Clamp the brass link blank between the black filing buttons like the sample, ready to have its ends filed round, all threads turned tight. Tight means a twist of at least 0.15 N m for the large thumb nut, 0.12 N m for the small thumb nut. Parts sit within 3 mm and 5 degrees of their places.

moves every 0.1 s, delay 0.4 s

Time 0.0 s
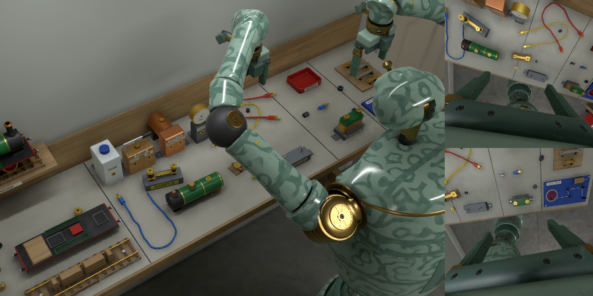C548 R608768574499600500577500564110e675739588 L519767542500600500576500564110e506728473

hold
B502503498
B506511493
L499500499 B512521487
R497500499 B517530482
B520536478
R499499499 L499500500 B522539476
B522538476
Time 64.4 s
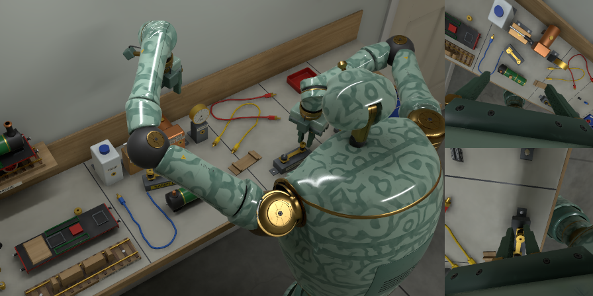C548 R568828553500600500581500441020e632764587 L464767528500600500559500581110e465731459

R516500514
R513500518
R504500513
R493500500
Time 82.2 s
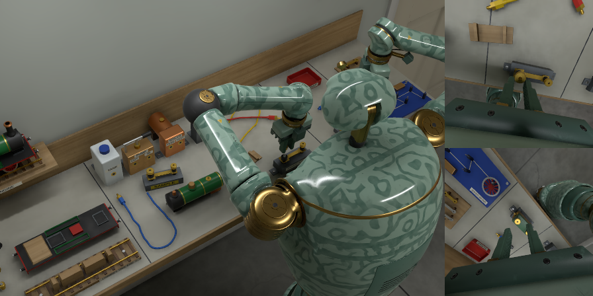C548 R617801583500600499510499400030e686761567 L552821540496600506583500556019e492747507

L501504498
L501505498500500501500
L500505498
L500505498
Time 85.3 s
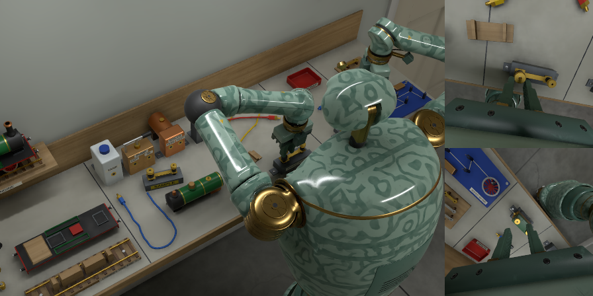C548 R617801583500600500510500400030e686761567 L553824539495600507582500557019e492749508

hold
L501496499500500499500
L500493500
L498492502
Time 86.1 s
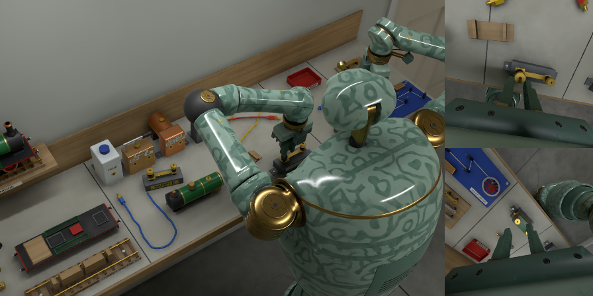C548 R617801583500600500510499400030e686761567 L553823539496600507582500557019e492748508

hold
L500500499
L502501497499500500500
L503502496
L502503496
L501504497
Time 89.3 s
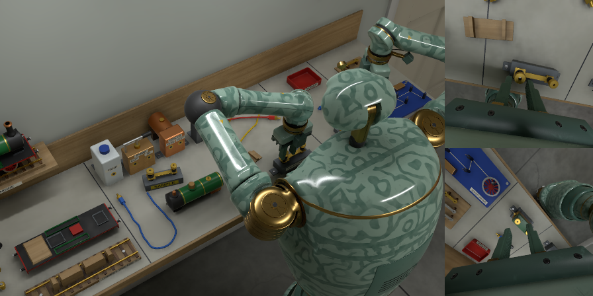C548 R617801583500600499510499400030e686761567 L553826538496600506582500557028e492750509

L496505505496500497500
L497502504
L499501502498500499500
hold
hold
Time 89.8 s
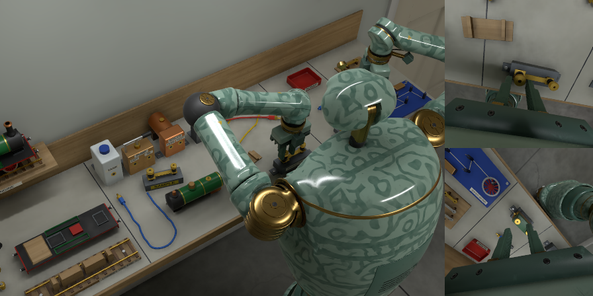C548 R617801583500600500510500400030e686761567 L553827539498600503582500557028e491752509

hold
hold
hold
L500499499
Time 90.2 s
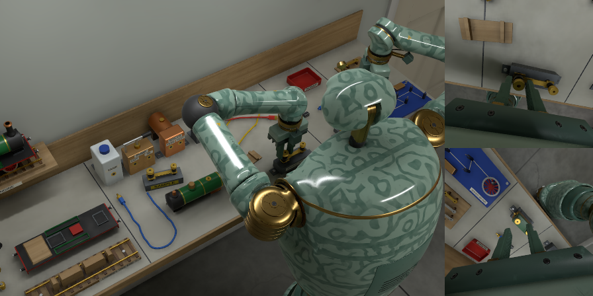C548 R617801583500600500510500400030e686761567 L552828540500600499582500557028e491753509

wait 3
L501499500500523500472
L501499500500546500500
L500499499500556500500
L500499499500558499500e494524499
L500499499500558499500
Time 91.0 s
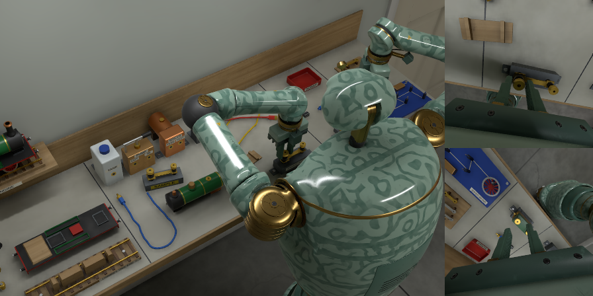C548 R617801583500600500510499400030e686761567 L552828540500600499582500557028e491753508

L500499499500557500500
L500499499500557500500e498523500
L500499499500557500500
L500499499500558500500
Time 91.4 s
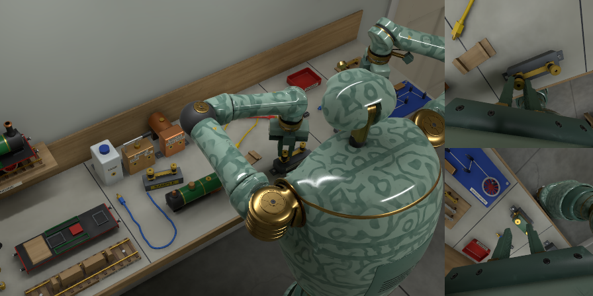C548 R617801583500600499510499400030e686761567 L552828540500600500599500488019e489761509

L500499500500558500500e500522498
L500499500500557500500
L500499500500557500500
L500499500500558500500e503522498
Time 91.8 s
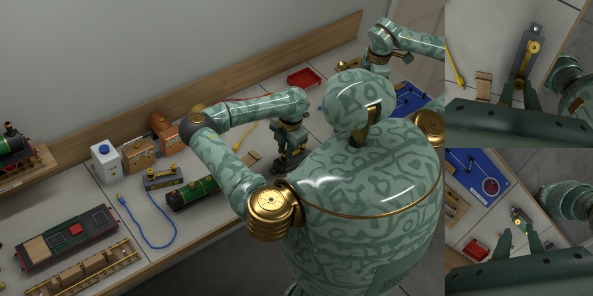C548 R617801583500600499510499400030e686761567 L552828540500600500559500419019e488770509

L500499500500554500500
L500499500500534500500
L500499500500513500500
hold
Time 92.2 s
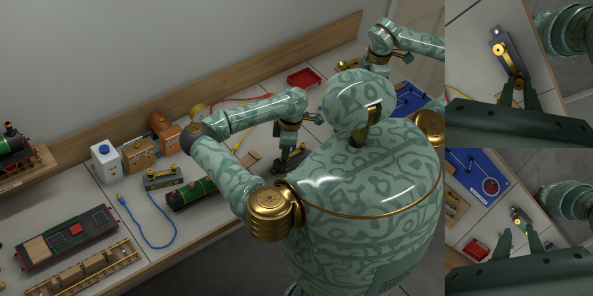C548 R617801583500600500510500400030e686761567 L552828540500600500481500402019e488779508

hold
L500499500500500500510
L500499500500500500504
L501499499
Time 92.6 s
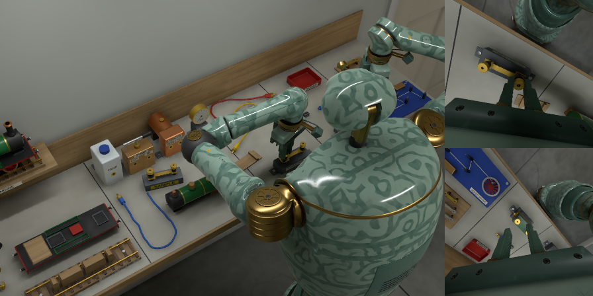C548 R617801583500600500510500400030e686761567 L552828540500600500435500424019e489784507

L504499493
L507500489
L508500494
L506500503
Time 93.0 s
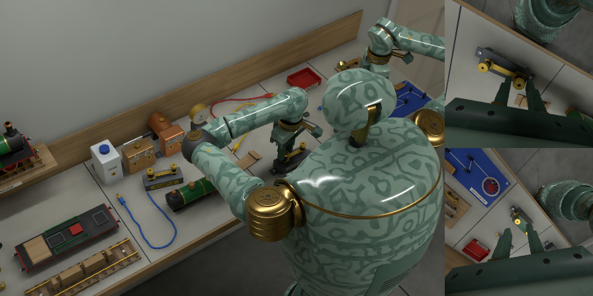C548 R617801583500600499510499400030e686761567 L552828540500600500435500424025e489784507

L495500512e502505500
L484500517e496507496
L483500512
L491499501
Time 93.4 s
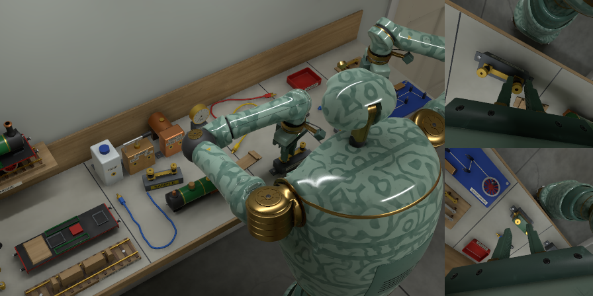C548 R617801583500600499510499400030e686761567 L554828538500600500435500424023e490784508

L505499488
L516499482
L518500488
L510500499
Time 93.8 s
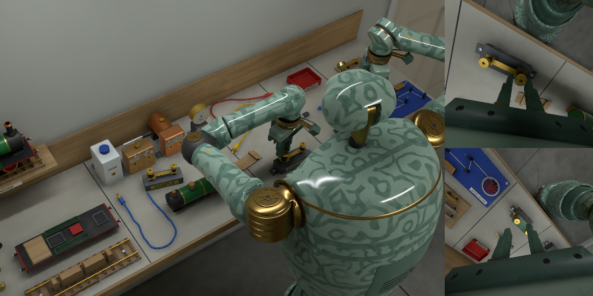C548 R617801582500600500510500400030e686761567 L550828542500600499435499424024e489785507

L495500512
L484499517
L483499512
L491499500
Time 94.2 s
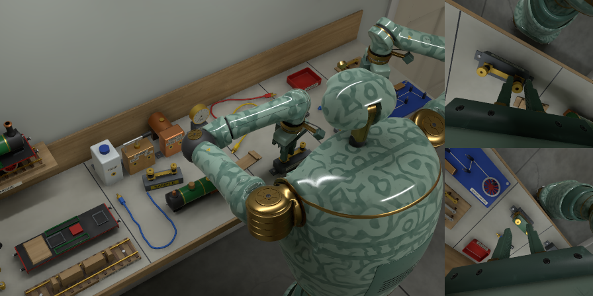C548 R617801583500600499510499400030e686761567 L554828538500600500435500424023e490784508

L505500488e498503498
L516500483e505502503
L517500488
L510500499
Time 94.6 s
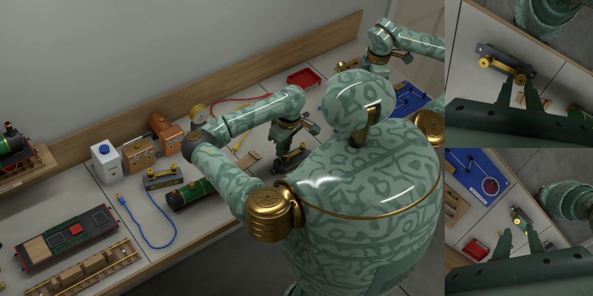C548 R617801583500600500510500400030e686761567 L550828542500600499435499424023e489784507

L496500512
L484500517
L483499512
L490499501
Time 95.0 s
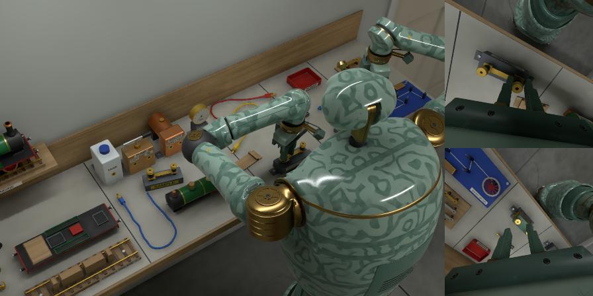C548 R617801583500600499510499400030e686761567 L554828538500600500435500424023e490785508

L505500488
L516500482
L518500488
L510500499
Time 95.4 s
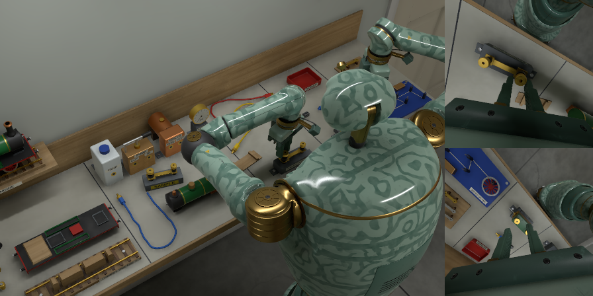C548 R617801583500600500510500400030e686761567 L550828542500600500435499424023e489785507

L495500511e502505500
L484500516
L483500512
L491500500
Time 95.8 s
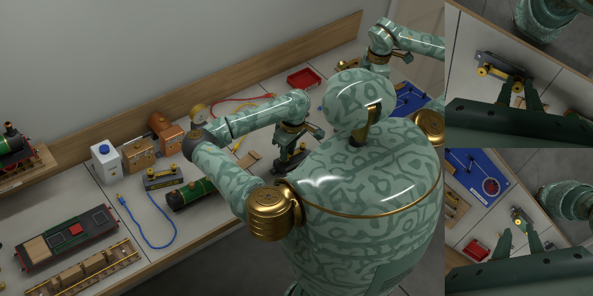C548 R617801583500600499510499400030e686761567 L554828538500600500435500424023e490784508

L505500488
L516500483
L518500488
L510499499
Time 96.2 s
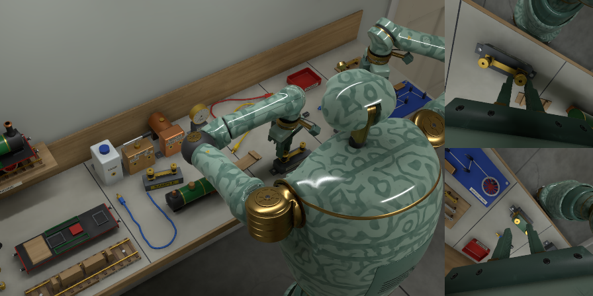C548 R617801583500600500510500400030e686761567 L550828542500600499435499424023e489785507

L495499512
L484500517e496506496
L483500512
L491499500
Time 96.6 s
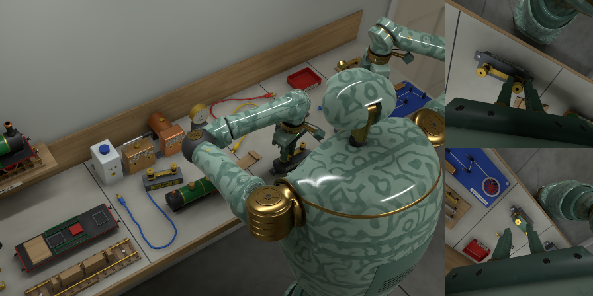C548 R617801583500600499510499400030e686761567 L554829538500600500435500424023e490784508

L505500488
L516500483
L518500488
L510499500
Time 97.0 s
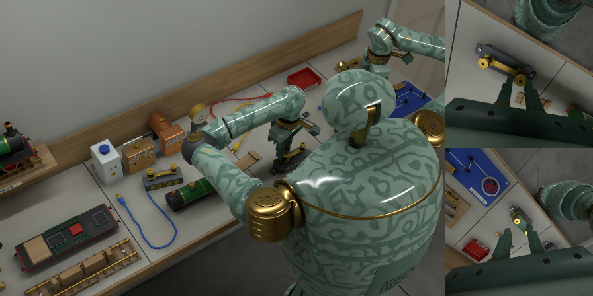C548 R617801583500600500510500400030e686761567 L550829542500600499435499424023e489786507

L495499512
L483500517
L482500512
L491500500
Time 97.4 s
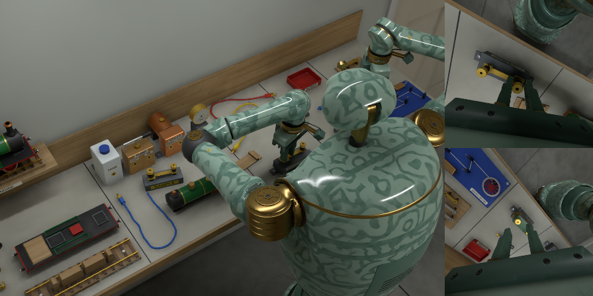C548 R617801583500600499510499400030e686761567 L553829538500600500435500424024e490785508

L505499488e499503498
L516499483
L518499488
L510500499
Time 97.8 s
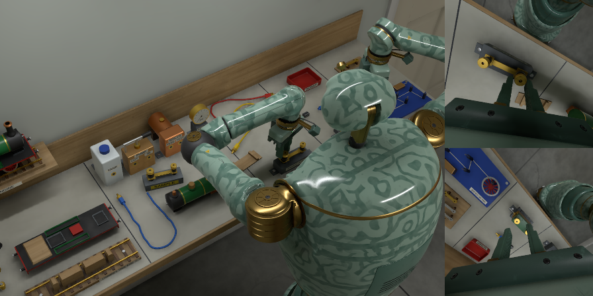C548 R617801583500600500510500400030e686761567 L550829542500600499435499424023e489785507

L495500512
L484500517
L482499512
L491499501
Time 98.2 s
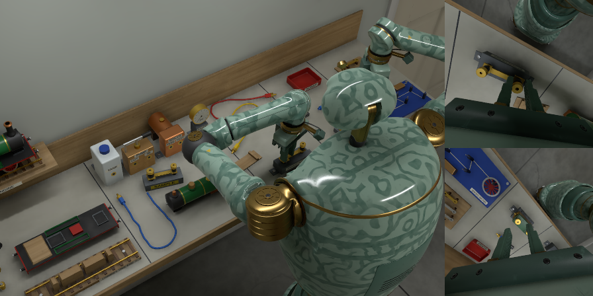C548 R617801583500600499510499400030e686761567 L554829538500600500435500424023e490785508

L506500488
L517500483
L517500488
L509500500
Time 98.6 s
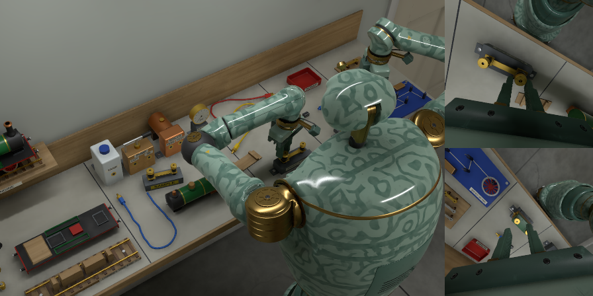C548 R617801583500600500510500400030e686761567 L550829542500600500435499424023e489785507

L495500512e502505500
L484500517
L483500512
L491500500
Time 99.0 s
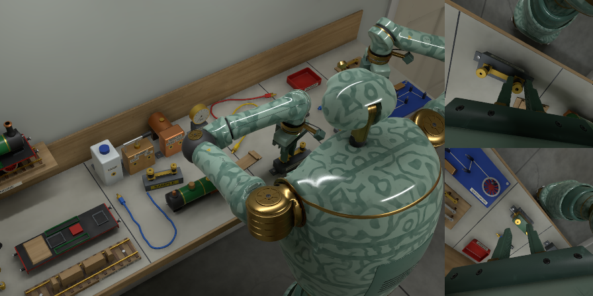C548 R617801583500600499510499400030e686761567 L554829538500600500435500424023e490784508

L505500488
L516499483
L518499488
L511500498
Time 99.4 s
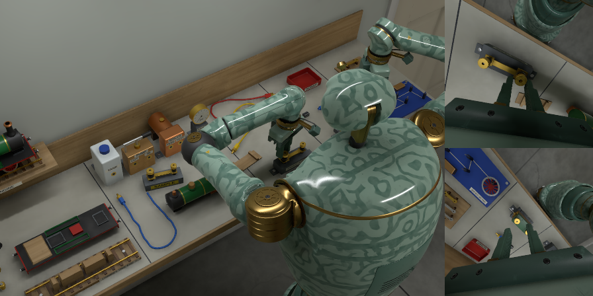C548 R617801583500600500510500400030e686761567 L550829542500600500435499424023e489786507

L498500506
L490500507
L490500506
hold
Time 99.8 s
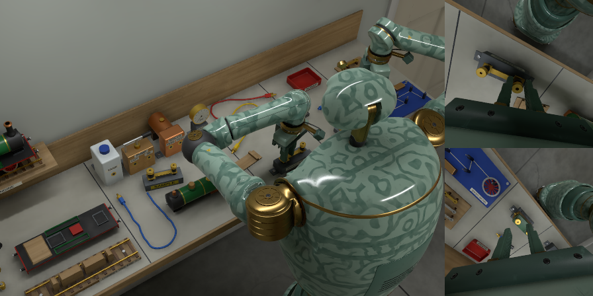C548 R617801583500600499510499400030e686761567 L554829538500600500435500424023e490785508

hold
hold
L500499500500512500477e501508499
L500499500500523500500
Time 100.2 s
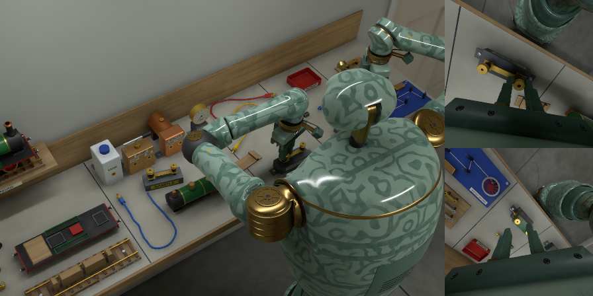C548 R617801583500600499510499400030e686761567 L552829540500600500435500424023e489785507

L500499500501529500500
L500499500501528500500
L500499500500522500500
L500500499500494500500
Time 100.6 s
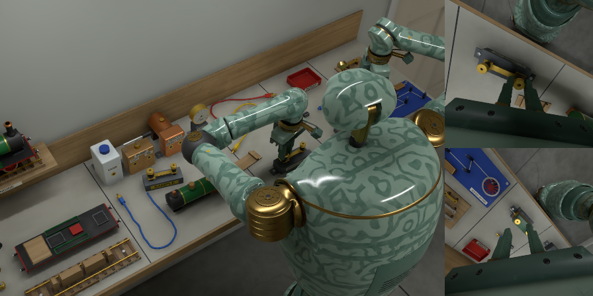C548 R617801583500600500510500400030e686761567 L552829540500600500431500428021e490786507

hold
hold
hold
hold
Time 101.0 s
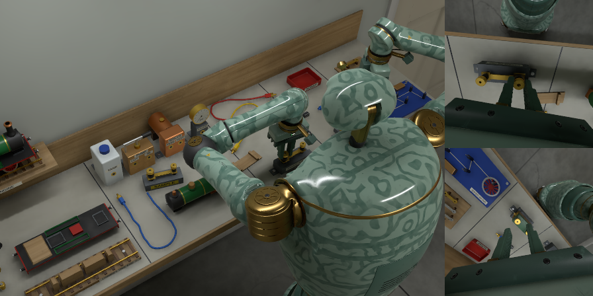C548 R617801583500600500510500400030e686761567 L552829540500600500410500457020e491790507

L500499500500503500500
L500499500500506500500
hold
hold
L500499499500502500500
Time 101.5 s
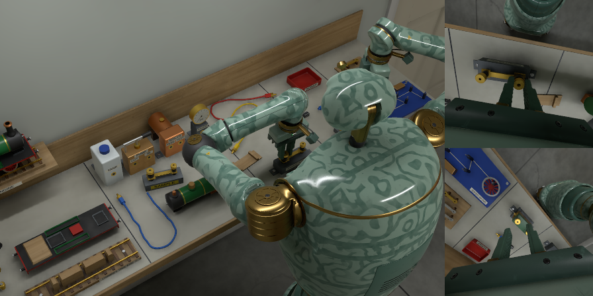C548 R617801583500600499510499400030e686761567 L552829540500600500415500447020e490788507

hold
L500499499500502500514
hold
L500500500500501500500
L500500500
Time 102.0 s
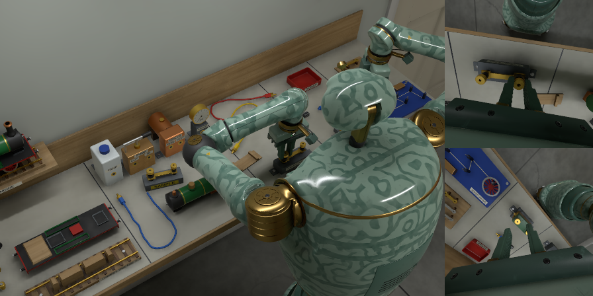C548 R617801583500600500510499400030e686761567 L552829540500600500413500450020e490788507

L500498499
L500491499
L501482499e500488503
L501471498
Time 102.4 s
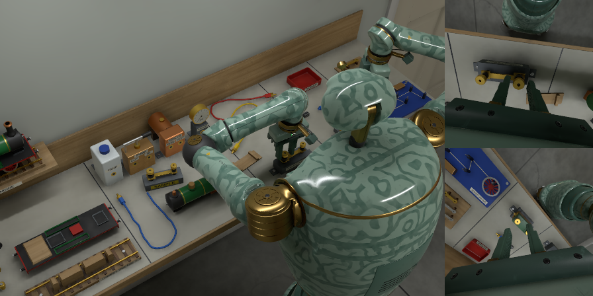C548 R617801583500600500510500400030e686761567 L552829540500600500413500451034e490788507

L502464496
L504459494
L506460492
L506465491
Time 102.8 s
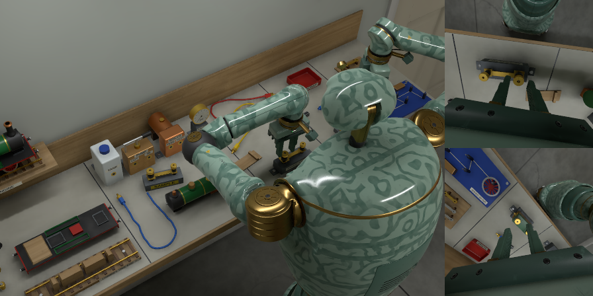C548 R617801583500600500510499400030e686761567 L552824540500600500413500451034e490786507

L505473491e503477502
L503484495
L501494498
hold
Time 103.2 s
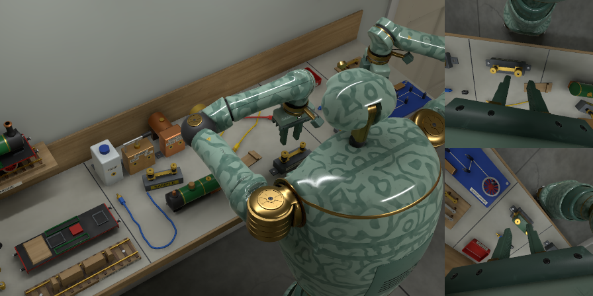C548 R617801583500600499510499400030e686760567 L554808538500600501413500451034e489771509

hold
hold
hold
hold
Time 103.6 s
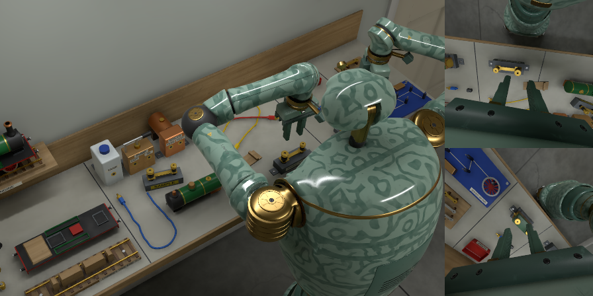C548 R617801583500600499510499400030e686761567 L555802536500600500413500451034e490764510

hold
hold
hold
hold
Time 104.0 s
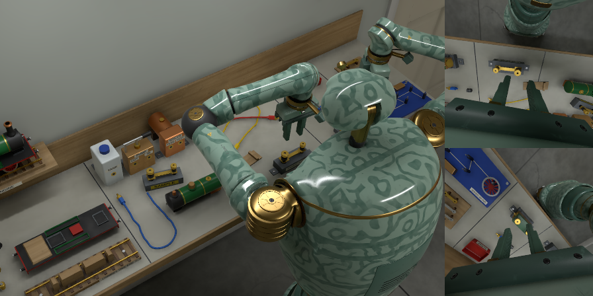C548 R617801583500600500510499400030e686761567 L555802536500600500413500451034e490764510

hold
hold
hold
hold
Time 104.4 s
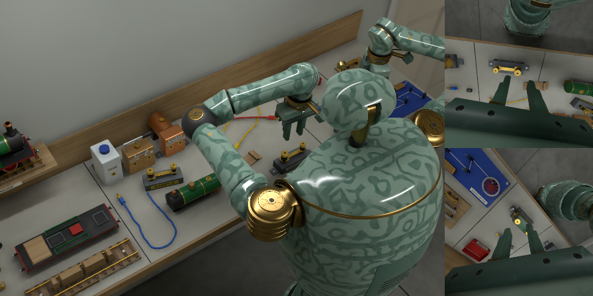C548 R617801583500600500510499400030e686761567 L555802536500600500413500451034e490764510

done
